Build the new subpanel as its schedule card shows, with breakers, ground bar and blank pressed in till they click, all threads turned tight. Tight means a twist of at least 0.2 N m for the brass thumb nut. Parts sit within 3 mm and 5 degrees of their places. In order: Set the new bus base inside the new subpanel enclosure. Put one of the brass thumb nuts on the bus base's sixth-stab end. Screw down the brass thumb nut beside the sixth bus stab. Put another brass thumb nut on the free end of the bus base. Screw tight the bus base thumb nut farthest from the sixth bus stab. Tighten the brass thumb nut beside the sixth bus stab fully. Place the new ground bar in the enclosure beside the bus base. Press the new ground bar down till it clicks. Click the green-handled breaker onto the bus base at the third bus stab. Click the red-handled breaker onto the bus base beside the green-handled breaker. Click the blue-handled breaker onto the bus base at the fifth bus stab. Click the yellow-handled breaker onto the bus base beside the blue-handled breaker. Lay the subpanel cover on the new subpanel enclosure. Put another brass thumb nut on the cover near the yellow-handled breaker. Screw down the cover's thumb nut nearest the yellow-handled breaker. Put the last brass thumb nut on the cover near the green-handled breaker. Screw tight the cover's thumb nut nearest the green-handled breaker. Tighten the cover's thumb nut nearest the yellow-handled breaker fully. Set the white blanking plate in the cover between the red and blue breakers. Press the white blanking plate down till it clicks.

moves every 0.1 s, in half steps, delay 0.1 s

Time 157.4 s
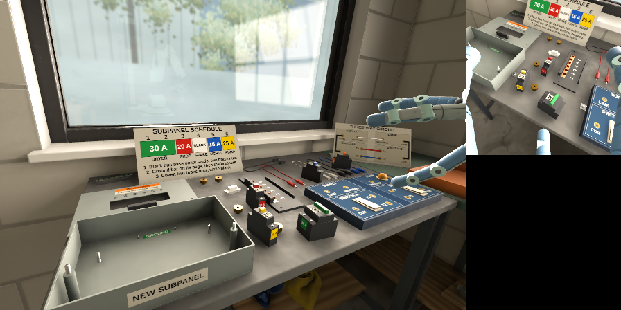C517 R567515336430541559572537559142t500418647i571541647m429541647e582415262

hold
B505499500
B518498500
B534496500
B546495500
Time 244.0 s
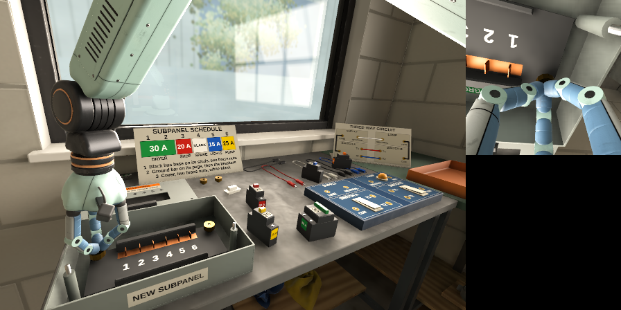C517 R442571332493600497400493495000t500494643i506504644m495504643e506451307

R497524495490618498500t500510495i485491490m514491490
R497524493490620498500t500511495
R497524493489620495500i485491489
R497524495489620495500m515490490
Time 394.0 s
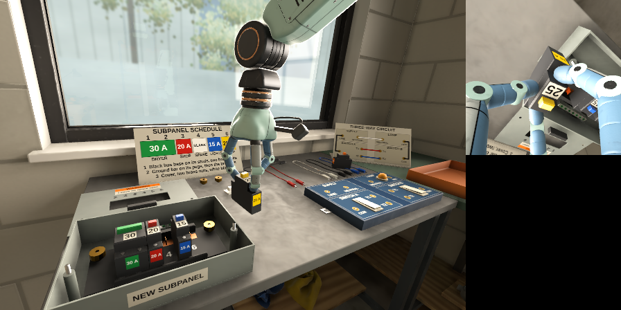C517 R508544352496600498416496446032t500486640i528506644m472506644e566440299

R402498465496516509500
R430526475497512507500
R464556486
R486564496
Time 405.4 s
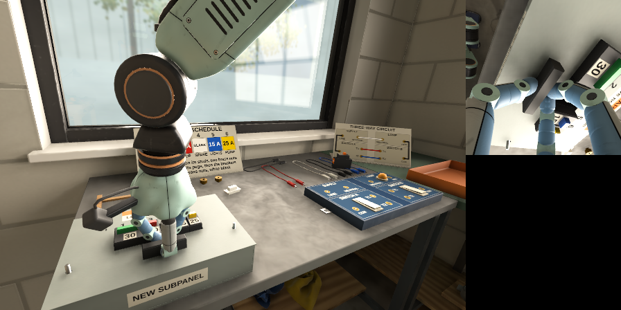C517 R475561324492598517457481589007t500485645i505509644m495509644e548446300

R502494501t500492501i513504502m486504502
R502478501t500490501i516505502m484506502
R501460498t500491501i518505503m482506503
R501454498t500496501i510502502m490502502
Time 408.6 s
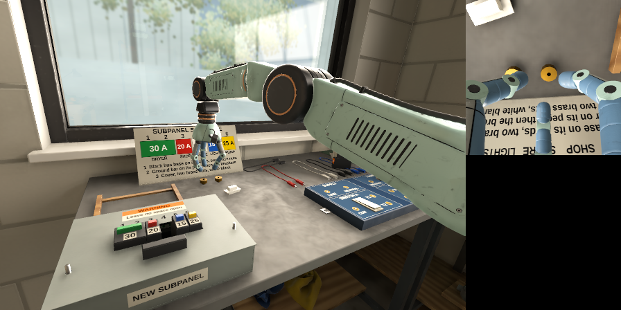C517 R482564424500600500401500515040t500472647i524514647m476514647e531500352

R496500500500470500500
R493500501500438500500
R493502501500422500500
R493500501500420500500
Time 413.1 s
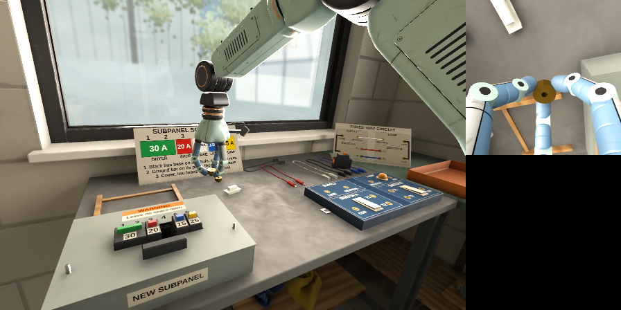C517 R490555389499600501477501403019t500483645i516509645m485509645e542462329

R536492385499440497500
R535492387498440499500
R535492387498440499500
R536492385498440499500
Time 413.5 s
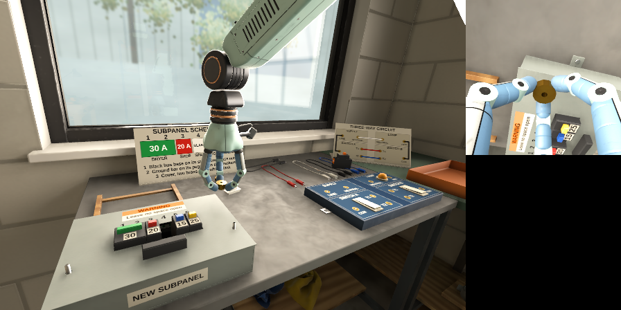C517 R497553364499600502522502403019t500483645i516509645m485509645e552448313

R536494391498442499500
R527504416496456498500
R516512444496472498500
R508510473498484499500
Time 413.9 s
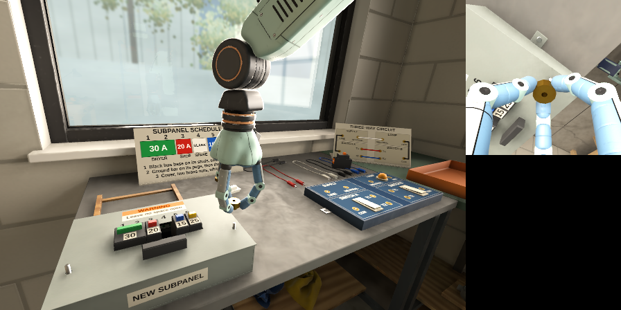C517 R504553343499600501557501418019t500483645i516509645m485509645e562441301

hold
R500500500i485490492m515494493
hold
R500504500
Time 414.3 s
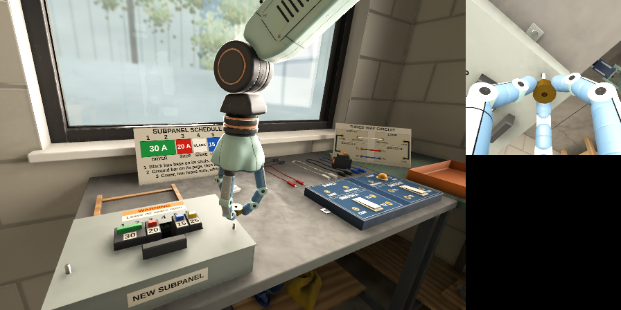C517 R505554341499600501561501421019t500483645i516509646m486509645e564441300

R500516500
R500528500
R500530500
R500524500i483491491m513492493
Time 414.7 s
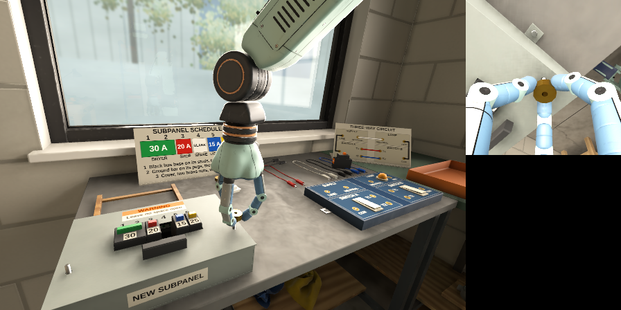C517 R505558341500600500561500420019t500483645i517509646m486510645e562442301

R500514500
hold
hold
R501500503501508498500
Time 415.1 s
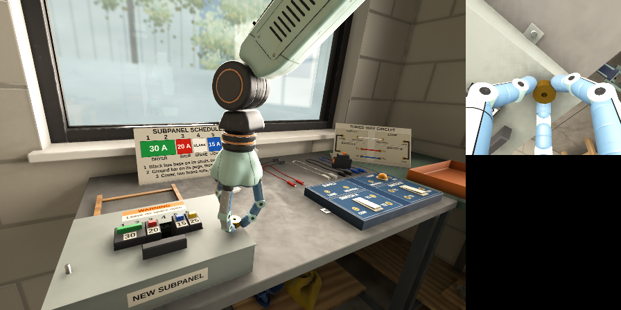C517 R504561341499600500561500420019t500483645i516509646m485509646e560442302

R501498503501548498500
R502496501500592500500
R502498501500612500500
R502498501500614500500
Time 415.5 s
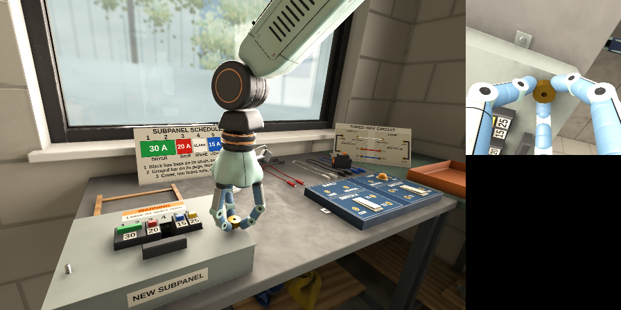C517 R504561341500600500519500402019t500483646i516509646m485509646e560442302

R502496501500614500500
R502498501500618500500
R502498501500618500500
R500498500500616500500
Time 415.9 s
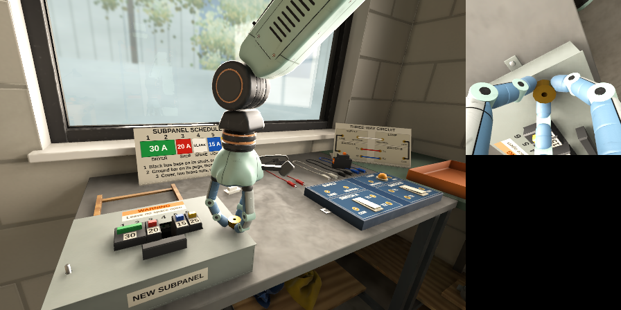C517 R505561341500600500438500422019t500483645i516509646m485509646e560442302

R500498500500614500500
R500498500500614500500
R500498500500616500500
R500498500500614500500
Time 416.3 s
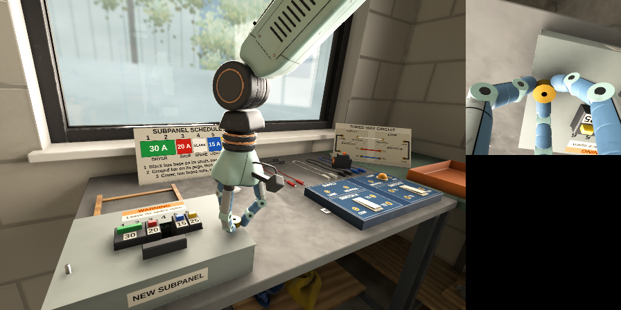C517 R505561341500600500400500497019t500483646i516509646m485509646e560442302

R500498500500614500500
R498498499500614500500
R498498499500614500500
R499498502500614500500t501511495i484493491
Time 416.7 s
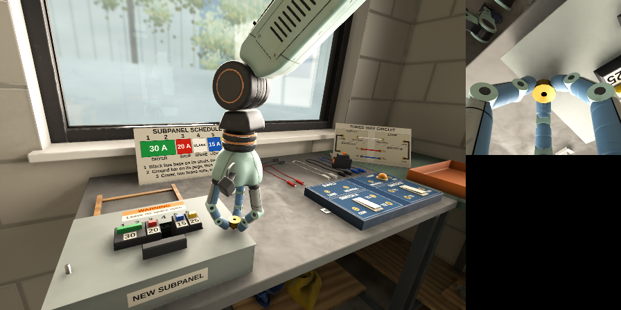C517 R505561341500600500432500574019t500483646i516508646m485509646e560442302

R499498502500616500500
R497498501500616500500
R497498501500616500500
R499498502502614501500
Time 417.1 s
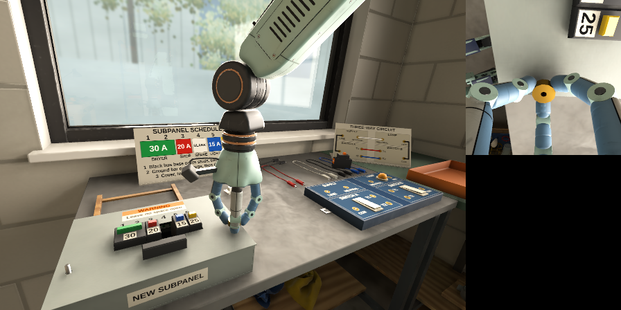C517 R505561341500600500513500599019t500482646i516509645m485508646e560442302

R499498502502614501500
R499498502500616500500
R498498504500614500500
R498498504500616500500
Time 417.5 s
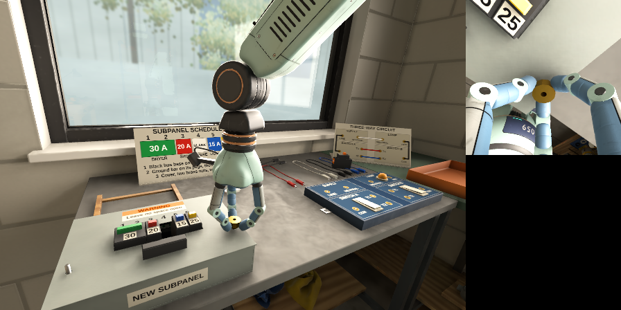C517 R505561341500600500584500555019t500482646i516509645m485508646e560442302

R501498503500614500500
R501498503500608500500t501511495i486492492
R501498503501568498500
hold
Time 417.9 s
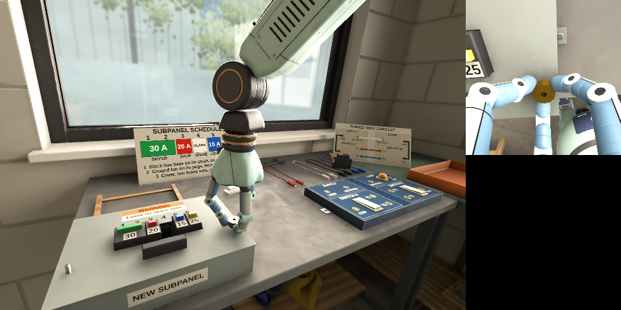C517 R505561341500600500598500479019t500483646i515509645m485508646e560442302

hold
R501498503502500501500
hold
hold
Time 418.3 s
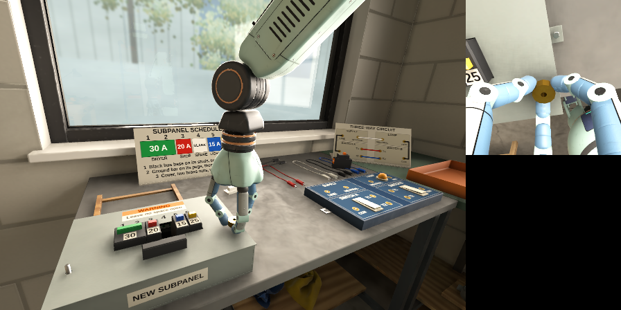C517 R504561341500600500596500474019t500483646i515509645m485508646e560442302

Rt501509496i489493494m512495494
Rt500503499i496498498m504498498
Rt500499500i501501500m499500500
Rt500497500i503502500m498501500
Rt500495500i504502500m496502500
Rt500493500i505503501m495504500
Rt500495500m495504500
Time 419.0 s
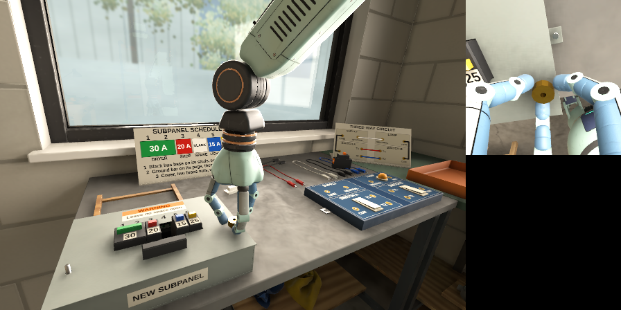C517 R505561341500600501597500474028t500478646i519511646m481510646e560442302

Rm497502500
R500500500500492500500m499501500
R500500500500452500500i501500500
R500500500500408500500
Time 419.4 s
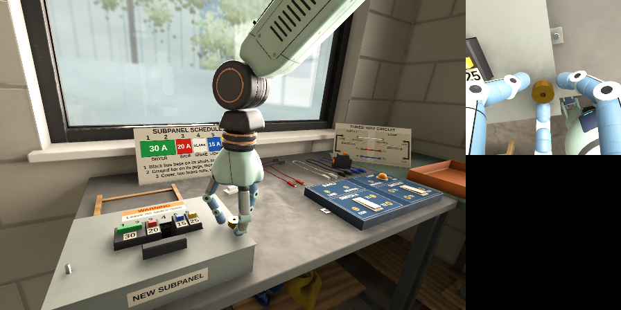C517 R505561341500600501598500481036t500474646i522513647m477513647e560442302

R500500500500390500500
R500500500500386500500
R500500500500384500500
R500500500500386500500
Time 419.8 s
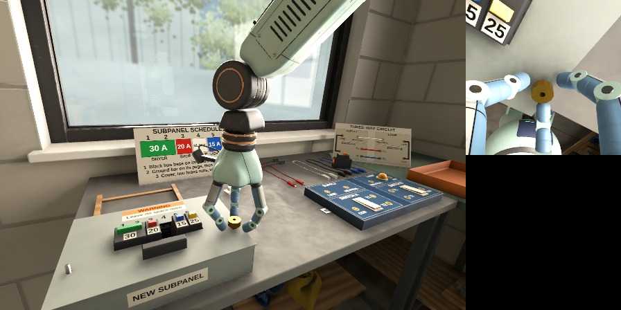C517 R505561341500600501581500559036t500474646i522513647m477513647e560442302

R500500500500386500500
R500500500498386499500
R500500500498386499500
R500500500500386500500
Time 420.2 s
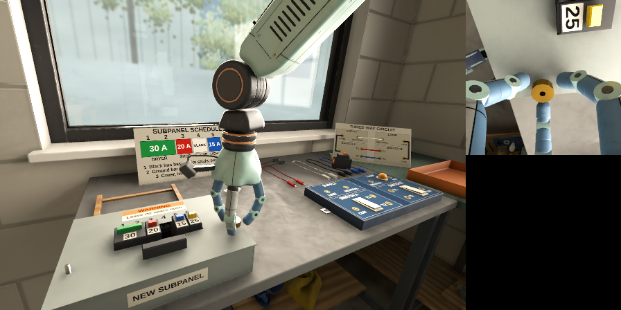C517 R505561341500600500508500600036t500474646i522513647m477513647e560442302

R500500500500384500500
R500500500500386500500
R500500500500384500500
R500500500500386500500
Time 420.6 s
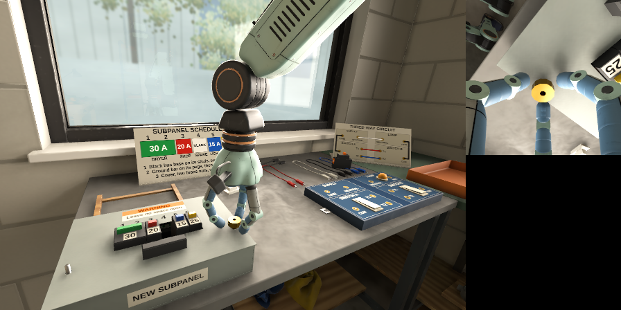C517 R505561341500600500429500571036t500474646i522513647m477513647e560442302

R500500500500384500500
R500500500500386500500
R500500500500386500500
R500500500500386500500t500501500m501500500
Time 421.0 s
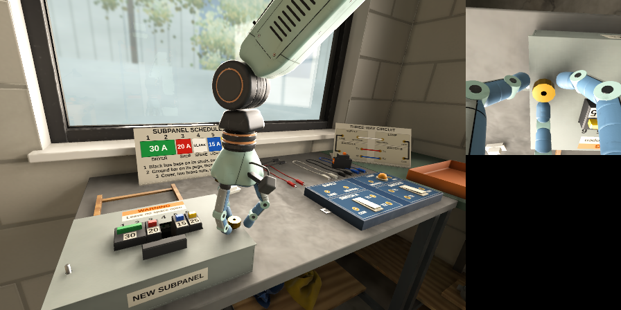C517 R505561341500600500400500492036t500474646i522513647m477513647e560442302

R500500500500384500500t500503499i495497498m505497498
R500500500500384500500t500503500i498499500m503498500
R500500500500386500500t500503499i494497498m505497498
R500500500500384500500t500500501i500500501m500500501
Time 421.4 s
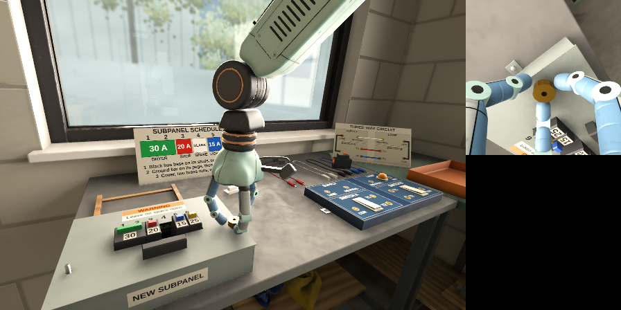C517 R505561341500600500442500419030t500477646i520511646m480511646e560442302

R500500500500386500500t500503499i495497498m505497498
R500500500500386500500t500498501i502501501m498501501
R500500500500386500500t500499501m498501501
R500500500500392500500t500504501
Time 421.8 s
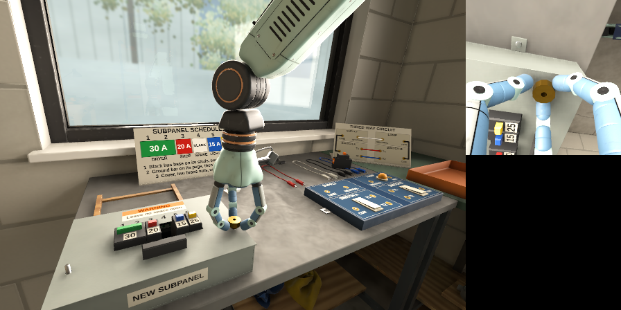C517 R505561341500600500523500403027t500477646i518511646m482510646e560442302

R500500500500432500500t500501500i499499500m501500500
R500500500500474500500t500505497i492496497m508496497
Rt500505500i496498500m504498500
Rt500503501m499501501
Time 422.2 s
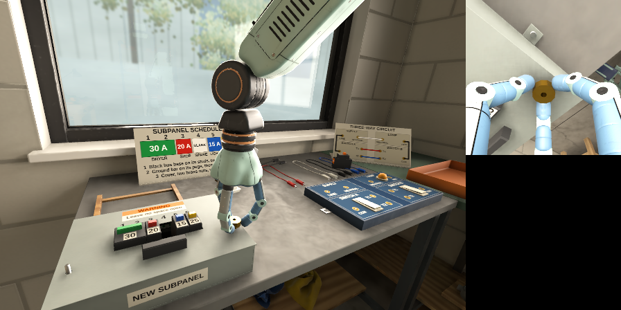C517 R505561341500600500561500421023t500481645i516509645m483510646e560442302

Rt500498501m501499500
Rt500503497i493496496m508495496
Rt500508495i487493493m514492492
R500500500500508500500t500506497i491495495m511494495
R499500502500548500500
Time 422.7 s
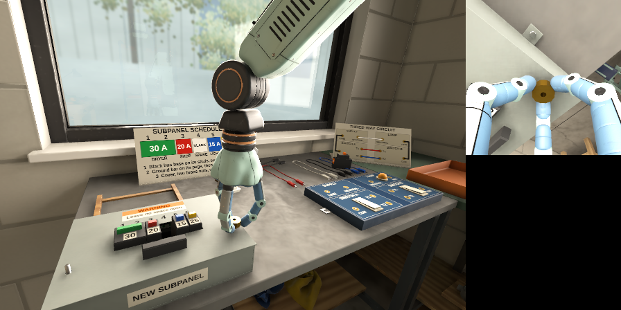C517 R505561341500600500561500420021t500482645i515509645m483510646e560442302

R499500502500592500500
R500498500502612501500t500506497i490495495m510493495
R500498500502616501500t500507497i488494494m512492494
R499500502500614500500t500509496i486493493m513491493
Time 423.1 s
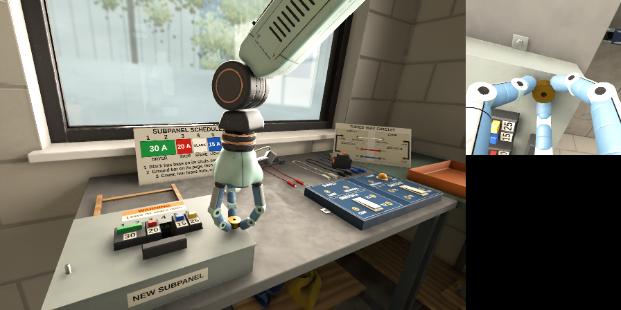C517 R505561341500600500508500400020t500482645i516508645m484510646e560442302

R499500502500614500500
R502500501500614500500
R502500501500614500500i485494492
R499500502500616500500
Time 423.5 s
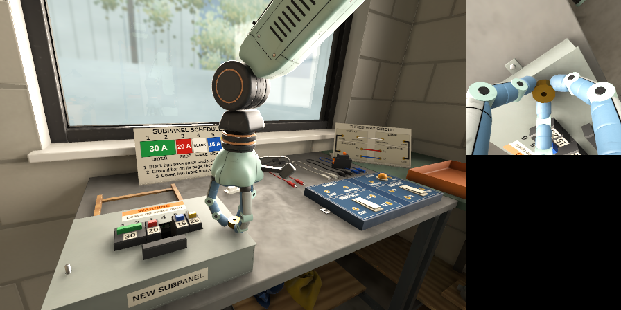C517 R505561341500600501430500429020t500483645i516508645m485510645e560442302

R500498500500614500500
R500498500500614500500
R499500502500616500500
R499500502500614500500
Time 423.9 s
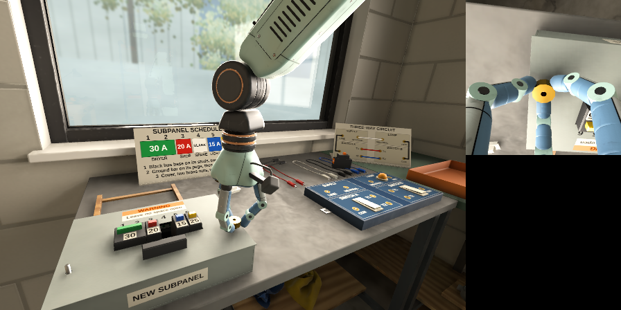C517 R505561341500600500400500508020t500482645i516508645m485509645e560442302

R500498500500614500500
R500498500500616500500
R499500502500616500500
R499500502500614500500
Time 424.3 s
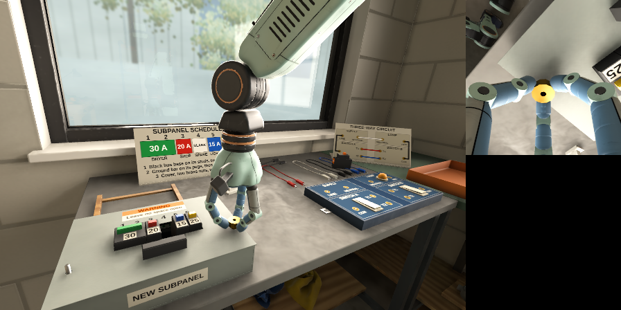C517 R505561341500600500441500581020t500482645i516508645m485509645e560442302

R500498500500616500500
R500498500502616501500i486495494
R500500500502614501500
R499500502500614500500
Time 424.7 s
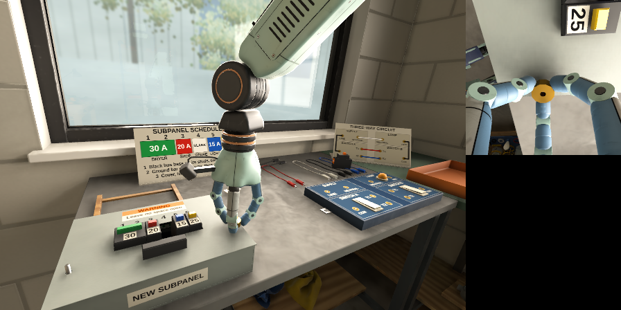C517 R505561341500600500523500597020t500482645i515508645m484509646e560442302

R499500502500616500500
R499500502500616500500
R500500500500616500500
R500500500500616500500
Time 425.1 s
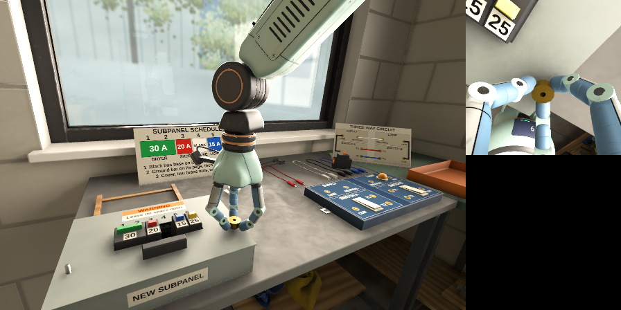C517 R505561341500600500589500546020t500482645i515508645m484509646e560442303

R499500502500606500500
R499500502500568500500
hold
hold
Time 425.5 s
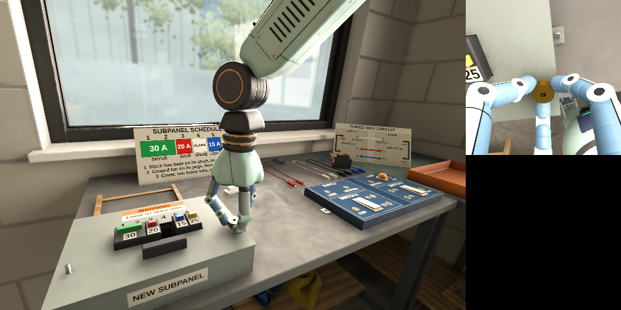C517 R505561341500600500597500476020t500482645i515509645m484509646e560442303

hold
Rt500505498i493497497m507495497
Rt500499500i499500500m501500500
Rt500498500i502501500m498501500
R500500500t500496500i503502500m497502500
Rt500494500i506503500m495503500
Rt500494501i506503501m495503500
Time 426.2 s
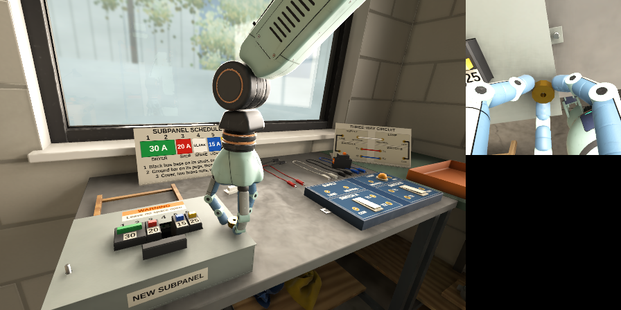C517 R505561341500600500597500475026t500479645i517510646m481511646e560442303

Rm497502500
hold
R500500500500476500500t500499500
R500500500500430500500i501501500
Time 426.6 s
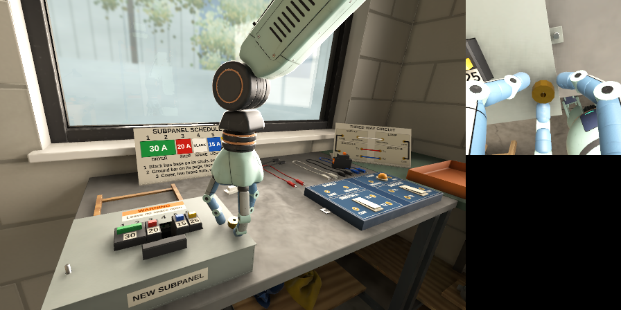C517 R505561341500600500597500477036t500474646i522513647m477513646e560442303

R500500500500396500500t500499500
R500500500500386500500
R500500500500384500500
R500500500500386500500
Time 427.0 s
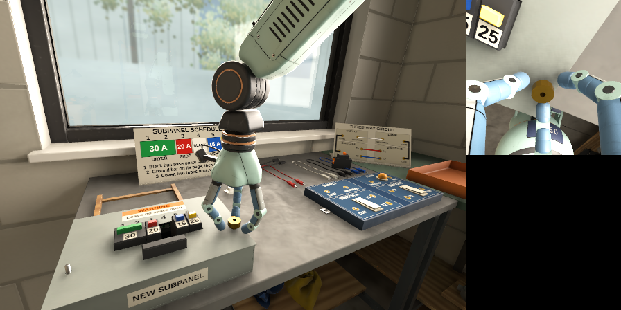C517 R505561341500600500587500550037t500473646i523514647m477513646e560442303

R500500500500386500500
R500500500500386500500
R500500500500384500500
R500500500500384500500
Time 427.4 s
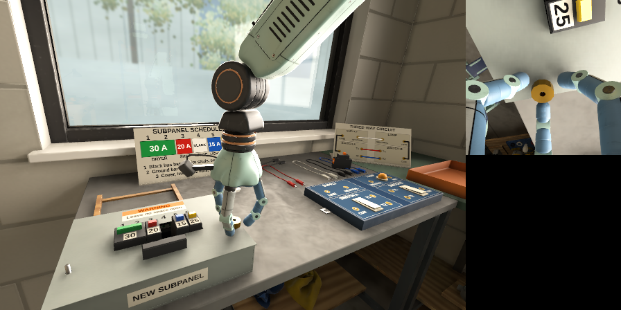C517 R505561341500600501519499598037t500473646i523514647m477513646e560442303

R500500500500384500500
R500500500500386500500
R500500500498384499500
R500500500498386499500
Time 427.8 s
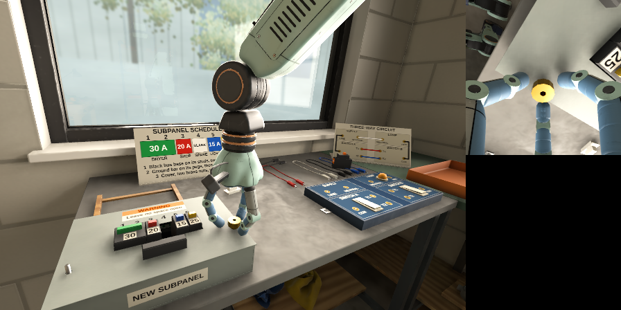C517 R505561341500600501437499578037t500473646i523514647m477513646e560442302

R500500500500386500500
R500500500500386500500
R500500500500386500500
R500500500500386500500
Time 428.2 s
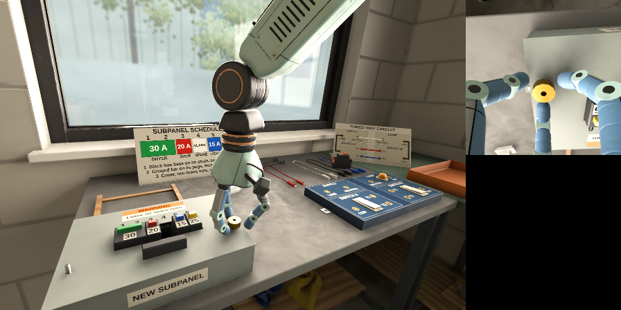C517 R505561341500600500400500503037t500473646i523514647m477513646e560442302

R500500500500384500500t500501500i498499500m502499500
R500500500500384500500t500505498i493495497m507496497
R500500500500386500500t500501499i498498499m502499499
R500500500500386500500t500506498i493496497m507496497
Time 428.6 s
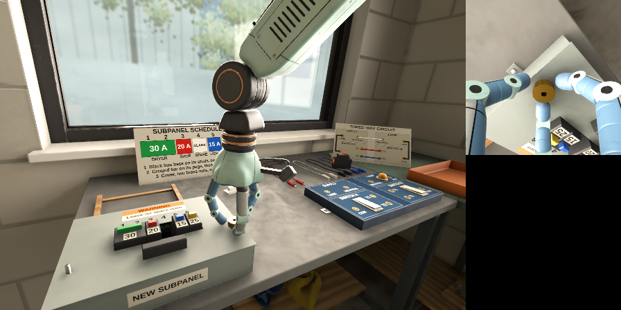C517 R505561341500600500433500426030t500476645i519511645m481511645e560442302

R500500500500384500500t500499501i501501501m499501501
R500500500500384500500t500503499i495497498m505497498
R500500500500386500500t500507498i490494496m510495496
R500500500500386500500t500510496i486492493m513493494
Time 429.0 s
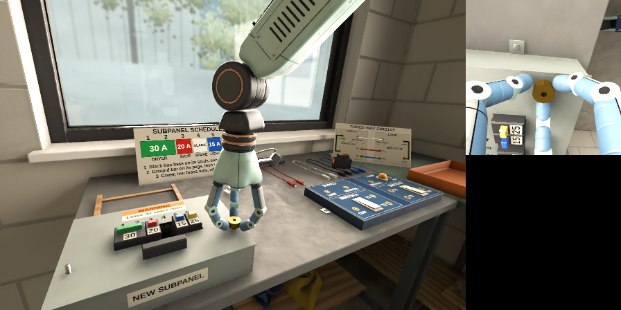C517 R505561341500600500513500401024t500478645i517510645m483509644e560442302

R499500502500410500500t500505498i491494496m509496496
R501498503500456500500t500506498i489493495m511496495
R501498503500514500500
R500500500500570500500m512496495
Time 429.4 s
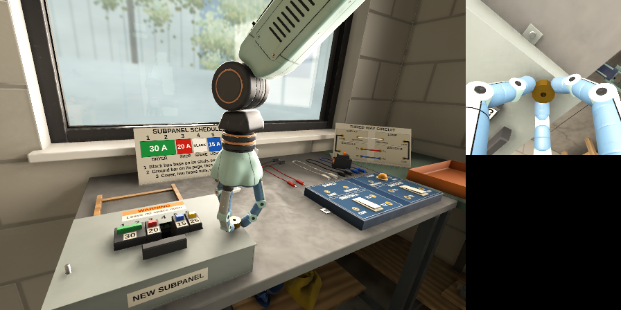C517 R505561341500600500559500419020t500481644i515510644m484508644e560442303

R500500500500606500500
R499500502500616500500i489494494m511494495
R499500502500614500500
R499500502500616500500i488495493
